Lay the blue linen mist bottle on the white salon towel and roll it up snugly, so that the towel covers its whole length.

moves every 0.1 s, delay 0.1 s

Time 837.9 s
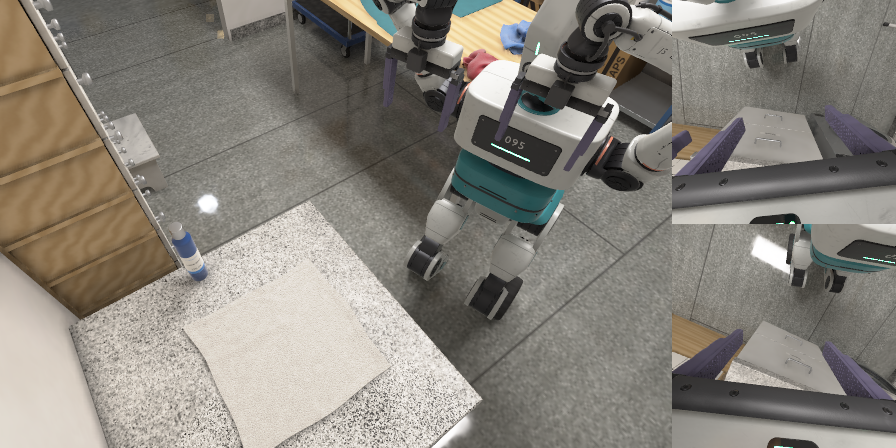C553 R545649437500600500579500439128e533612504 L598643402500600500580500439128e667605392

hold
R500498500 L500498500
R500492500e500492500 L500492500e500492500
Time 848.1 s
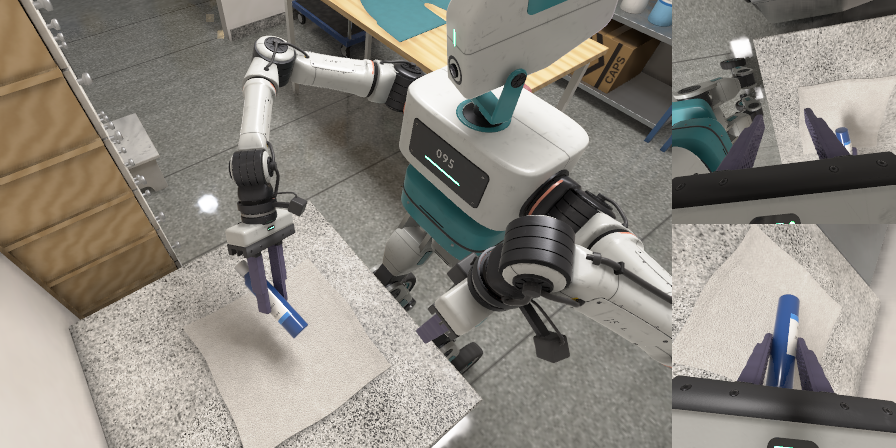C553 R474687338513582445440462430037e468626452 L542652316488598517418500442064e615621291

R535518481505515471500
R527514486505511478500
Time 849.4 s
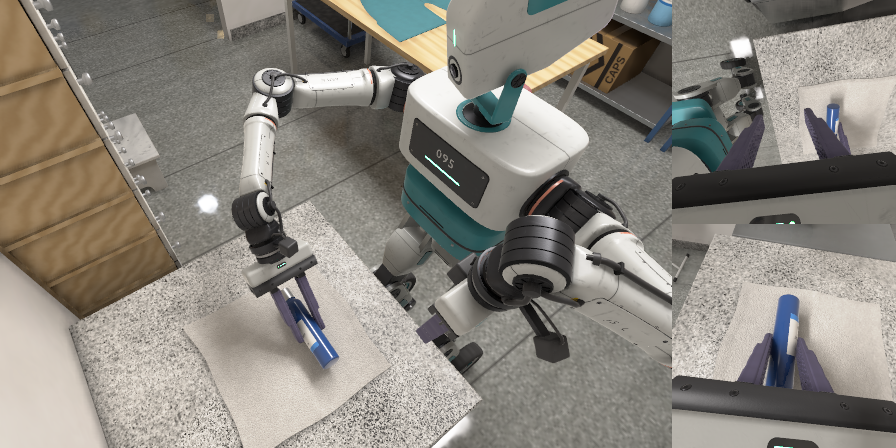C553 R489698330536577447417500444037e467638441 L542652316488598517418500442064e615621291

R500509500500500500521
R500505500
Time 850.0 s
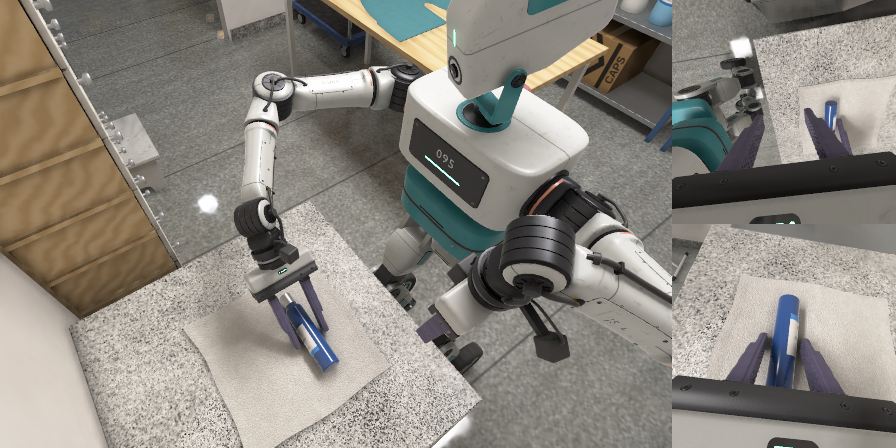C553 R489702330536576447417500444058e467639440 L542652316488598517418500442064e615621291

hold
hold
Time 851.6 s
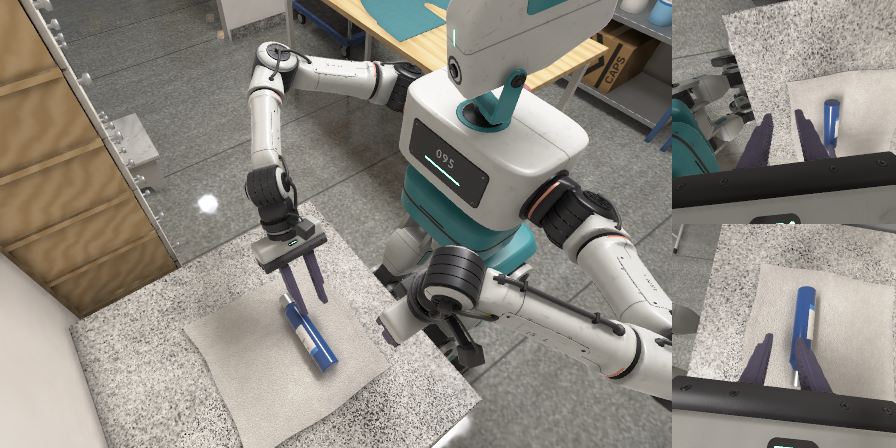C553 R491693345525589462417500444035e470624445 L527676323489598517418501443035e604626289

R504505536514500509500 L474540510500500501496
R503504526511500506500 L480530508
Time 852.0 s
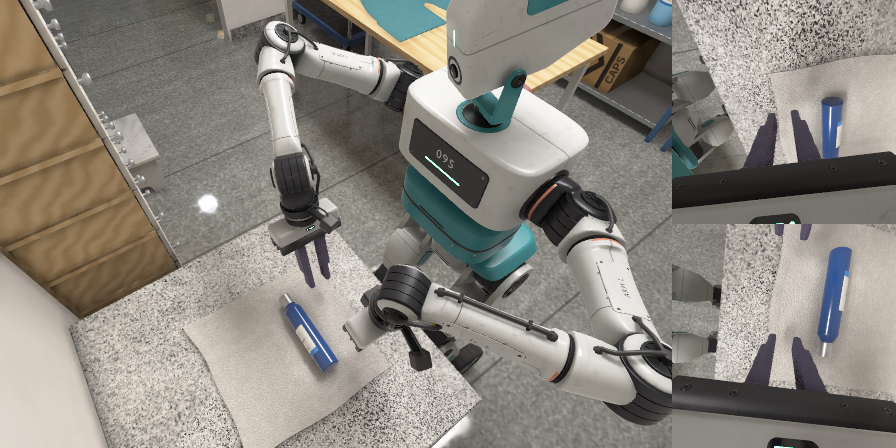C553 R492695359514597479417499444026e473615446 L517692327489598518417501444023e594631289

R500500502501499500497
R500500500
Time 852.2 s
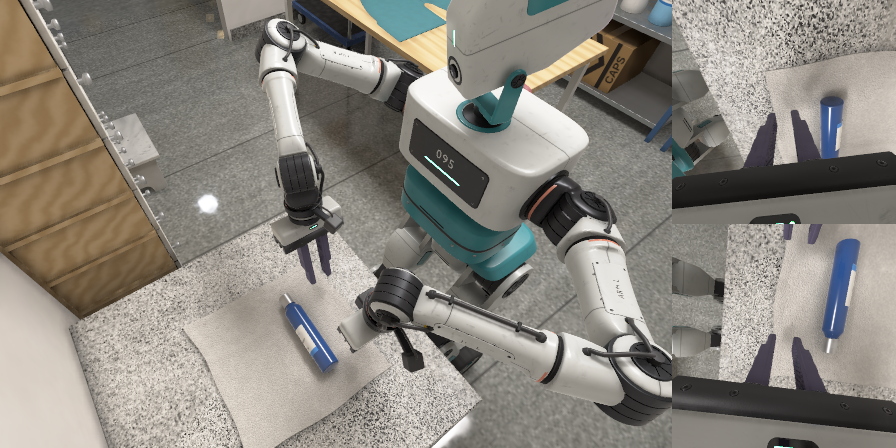C553 R492695361511598482417499444026e474614446 L515695328489598518417501444023e592632289

R500500499500500500500
hold
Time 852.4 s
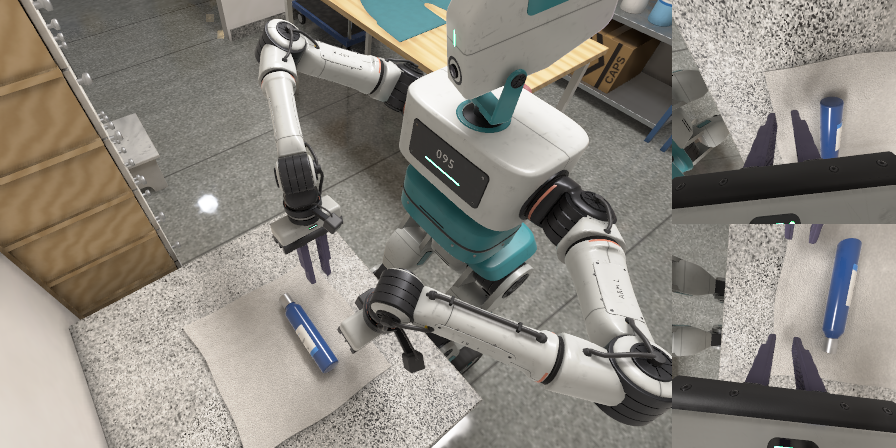C553 R492695361512598483417500444024e473615446 L515695328488598518417500444023e593632289

hold
hold
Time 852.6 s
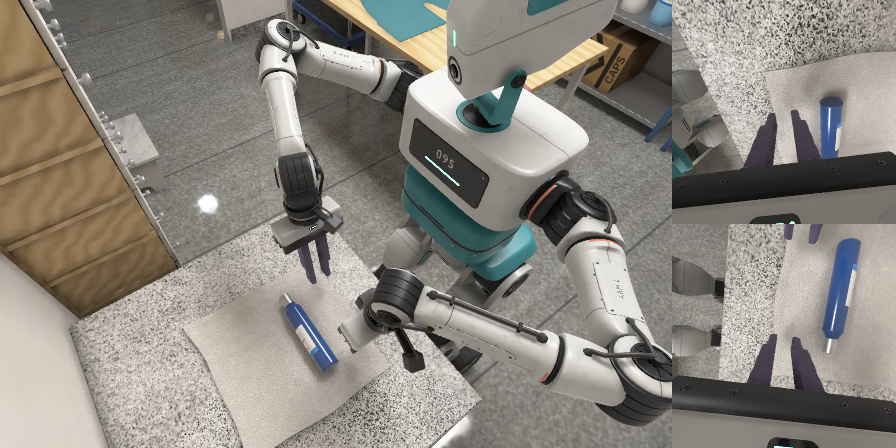C553 R492695361511598483417500444023e473614446 L515695328488598517417500444023e593632289

R500509500 L500509501
R500518499e498505496 L500517501
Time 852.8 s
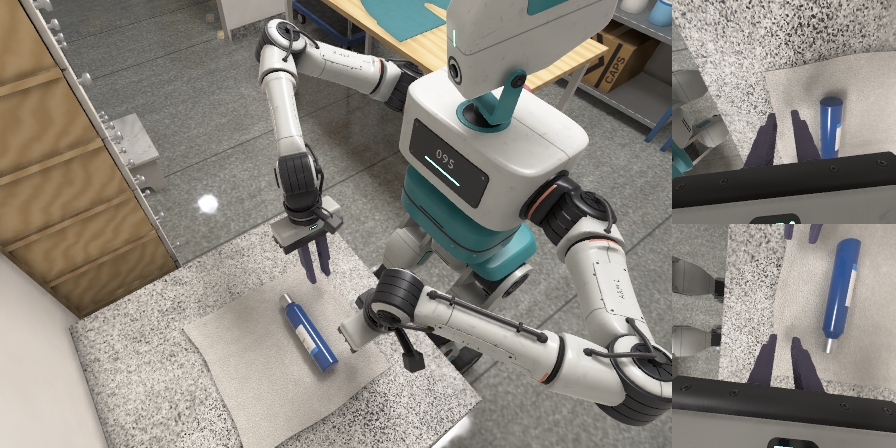C553 R492695361511598483417499444023e474614446 L515696328488598517417500444023e593632289

R499521498e498506495 L500520500
R499517499e498506496 L500518500
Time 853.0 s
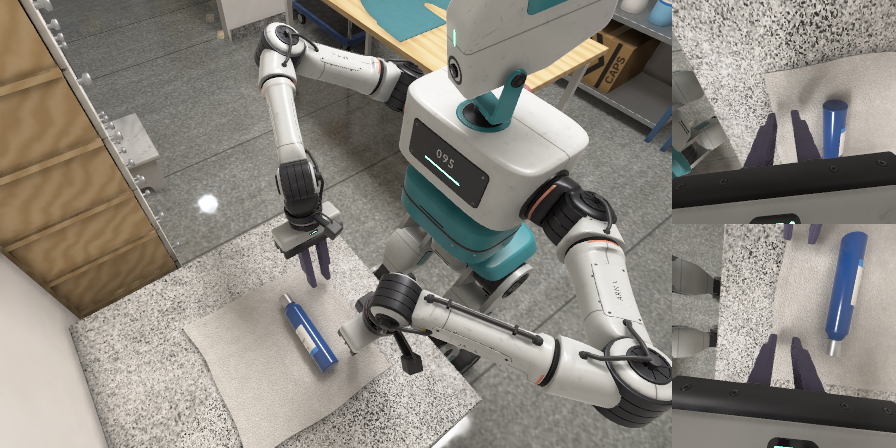C553 R492699361511598483417500444023e473616445 L515699328488598517417500444023e593633289

R500513500e498505498 L500513500
R500508500e499503499 L500508500
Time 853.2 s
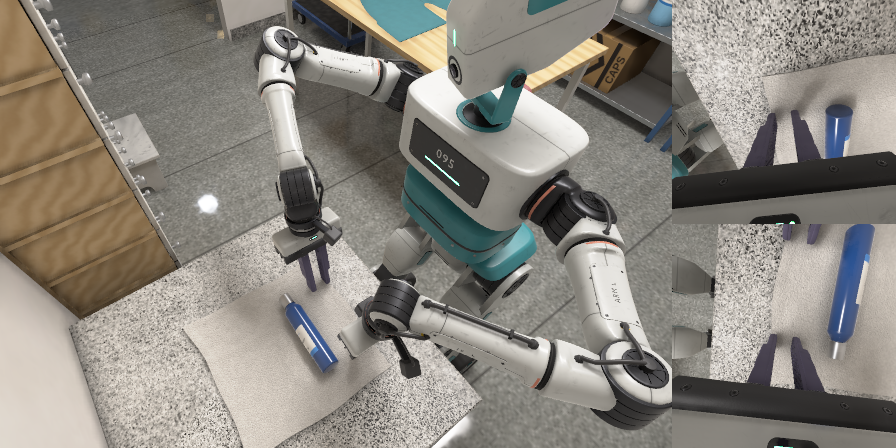C553 R492704361511598483417500444023e473617444 L515704328488598518417500444023e592635288

R500504500e500501500
R500503500500500500494 L500503500500501500494
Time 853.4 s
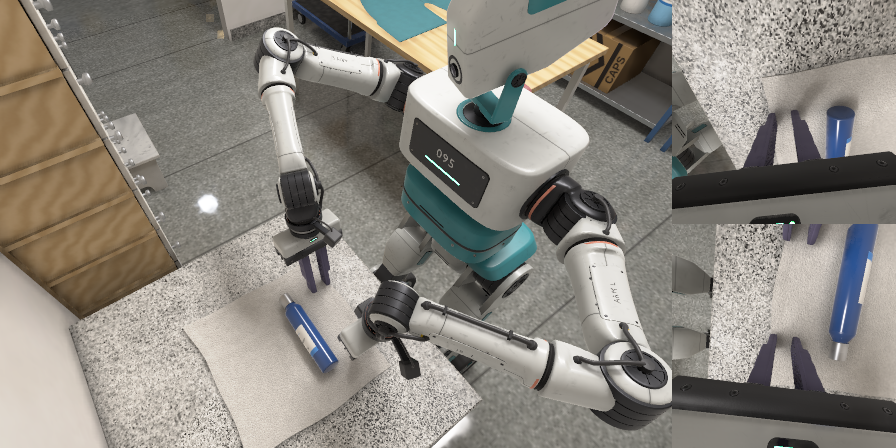C553 R492704361511598482417499444023e472618444 L515704328488598517417500444023e592636288

R499503499 L499503499
R497503499500500499490 L498503498500500499490
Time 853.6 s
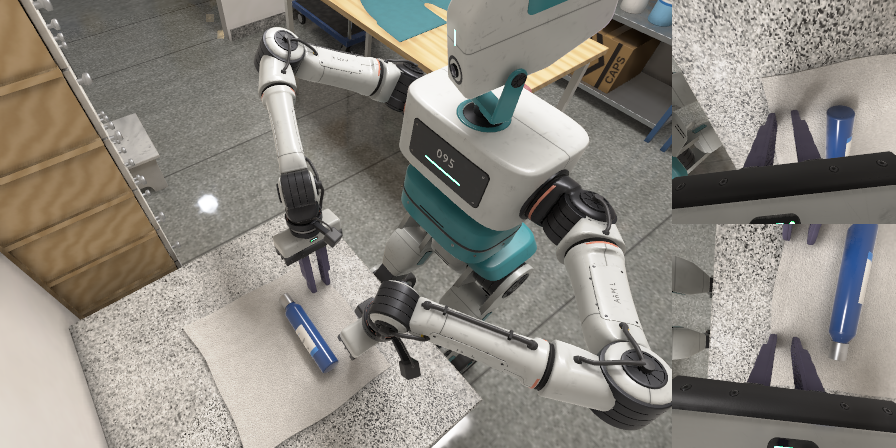C553 R492704361511598482417499444023e472618444 L515704328488598517417500444023e592636288

R496503498500500499490 L497503497500500500490
R496503498501500500493 L497503498500500500493
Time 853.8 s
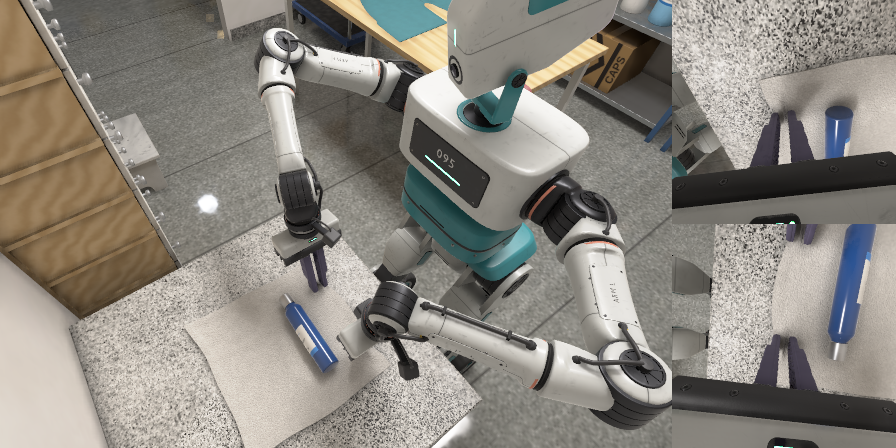C553 R492704360512598482417500444013e472618444 L514704328488598517417500444013e592636288

R496503498501500500493 L496503497500500500493
R496503498500500500493 L497503497
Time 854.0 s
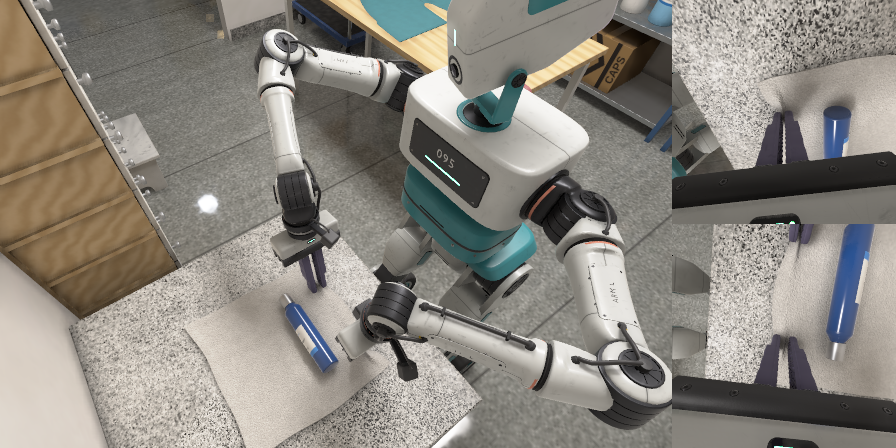C553 R491704360512598483417500444013e472618443 L514704327488598517417500444005e592636288

L498503498
hold
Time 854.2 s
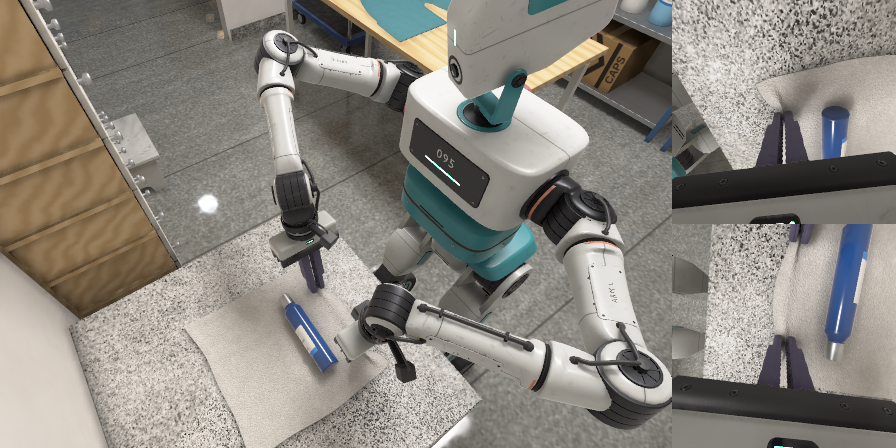C553 R490704359512598482417500444005e472619443 L513704327488598518417500445005e591636289

hold
hold
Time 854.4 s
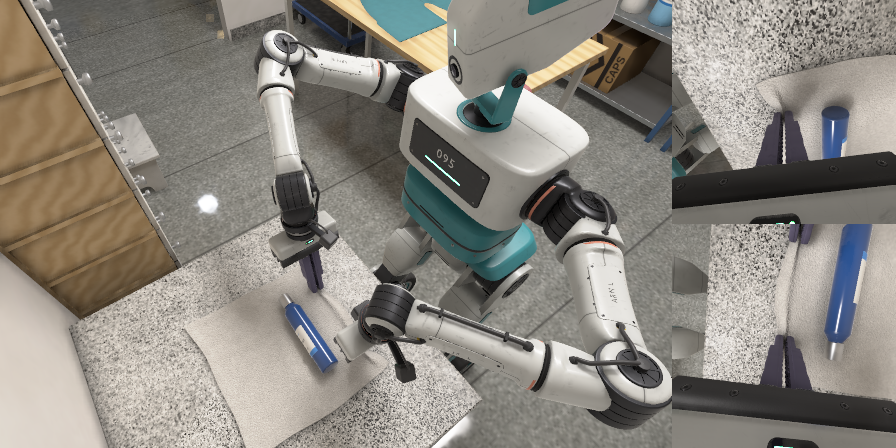C553 R491704359512598482417500444005e472619443 L513704327488598518417500445005e591636289

hold
R497495499 L498495498
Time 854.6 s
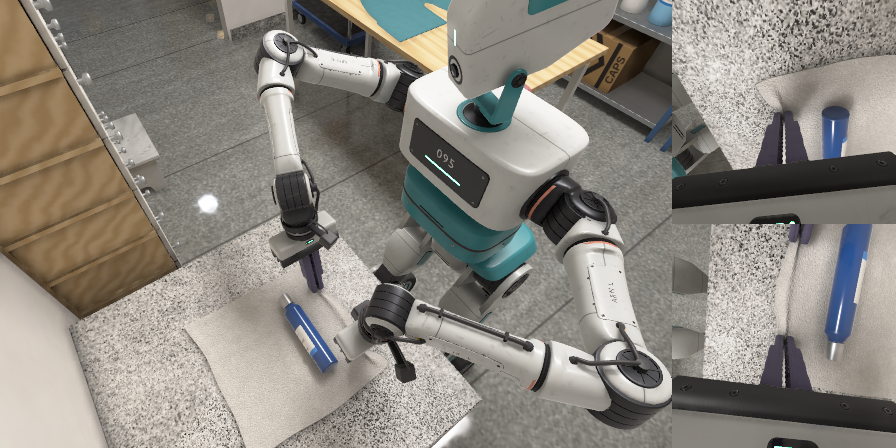C553 R491704359512598482417500444005e472619443 L513704327488598518417500445005e591636289

R495487498 L495488497e498491502
R492482495 L492482495
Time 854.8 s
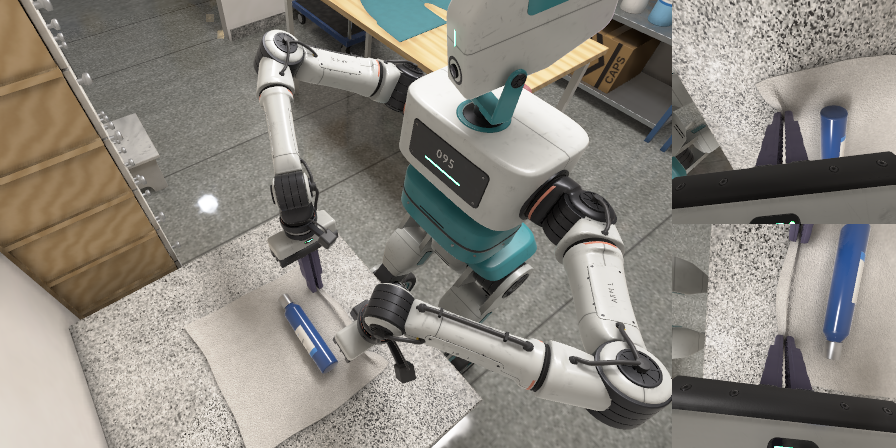C553 R490703359512598483417500444004e472618443 L512703326488598518417500444005e591636289

R490479493 L490479493
R486480491501500499500 L485480490500500499500
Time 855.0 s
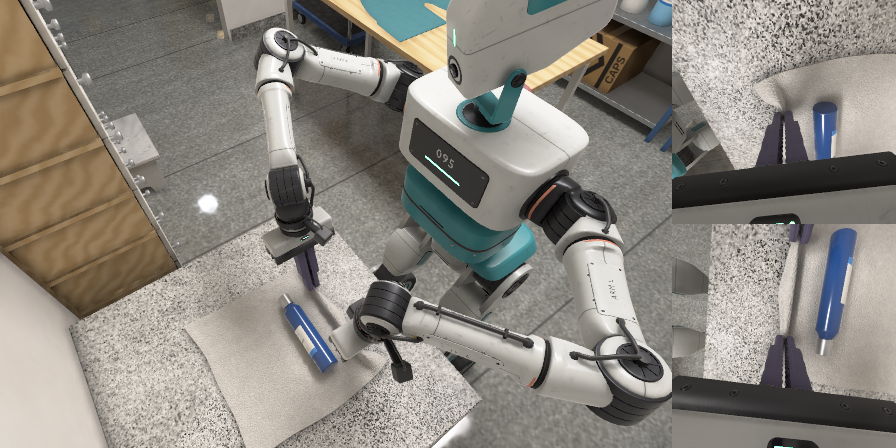C553 R488699358512598483417500444004e473617443 L511699325488598518417500444005e590633289

R483482489501500498500 L482482488501500498500
R480487487502500498500 L479486487502500497500
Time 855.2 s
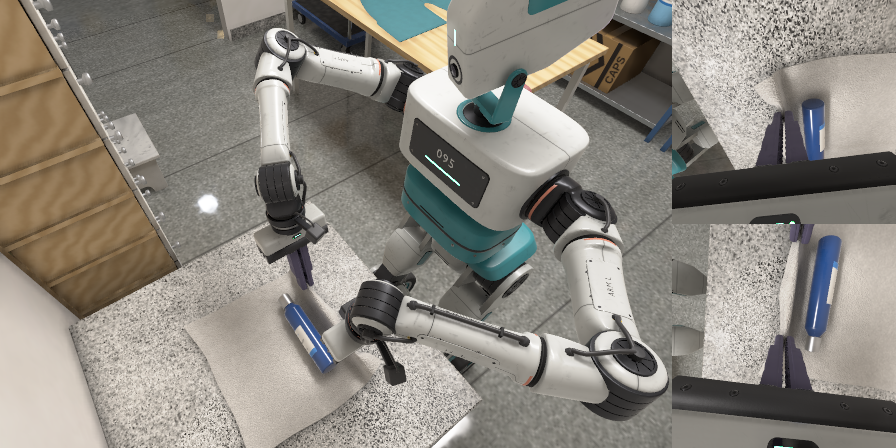C553 R485694356513598483417501444004e473617442 L507694323489598518417501444005e588632290

R478490485502500497500 L477490485502500497500
R478496485502500497500 L478497485502500497500
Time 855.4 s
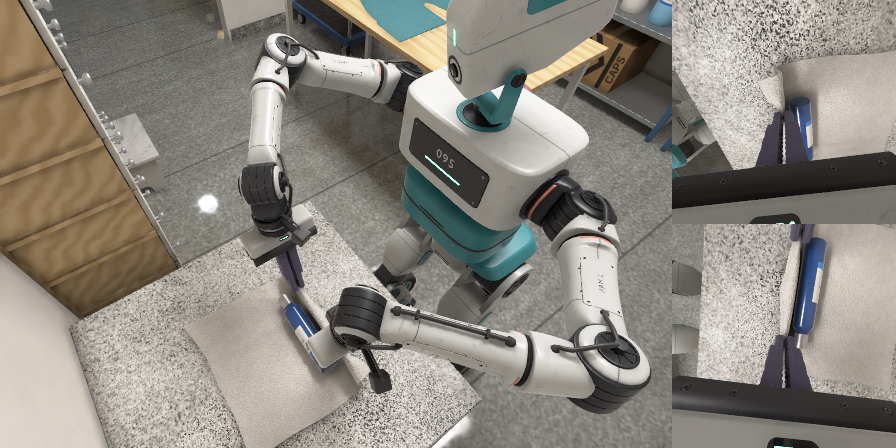C553 R480691353515598485417504444004e474618439 L502691320492598520417504445005e583631292

R479501486502500497500 L478501485501500497500
R481506487502500497500 L480505487501500497500e476501513
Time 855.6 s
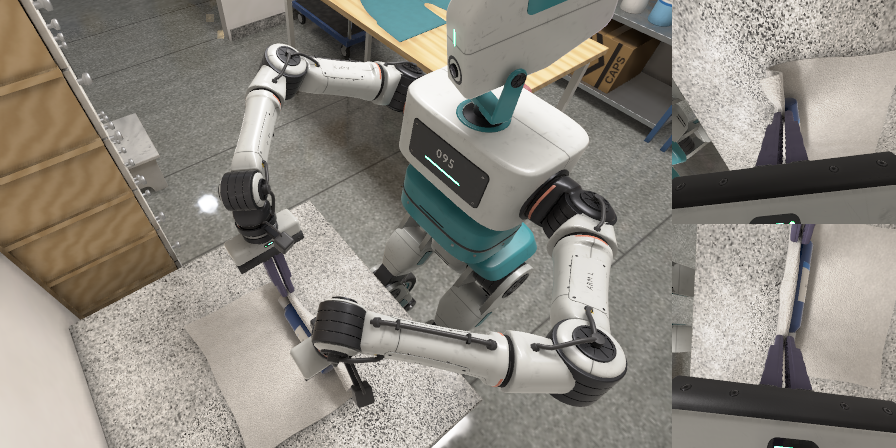C553 R475691350518598487417507444004e474620434 L497691316494597522417507445005e577632294

R482507488502500498515 L482507488501500498515
R488505492 L487505491
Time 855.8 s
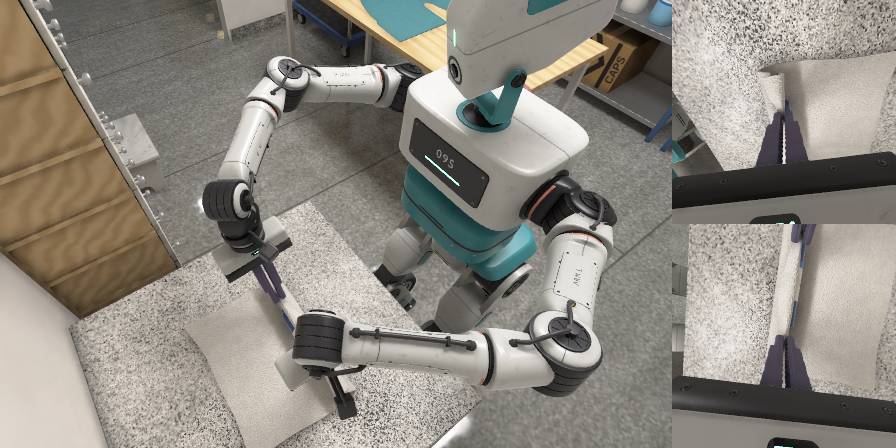C553 R471692347520597488418510444004e476624429 L493692314497597523417510445005e572632297

R494501496500500501535 L493501495500499500535
R496498498 L496497497
